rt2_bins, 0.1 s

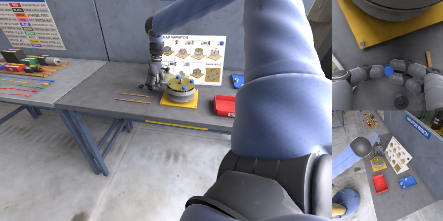R 749 -564 4, -1 9 -100, -24 97 9, 9, tips 0 -17 158, 15 14 159, -15 14 160. Base. Head -43 39. Camera 118 -66 483, 57 -53 -63, -68 -73 0

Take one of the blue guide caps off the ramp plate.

0 128 128 128 128 128 128 237 128 127 128 128 129 128 128 130 128 128 128 128 128 128
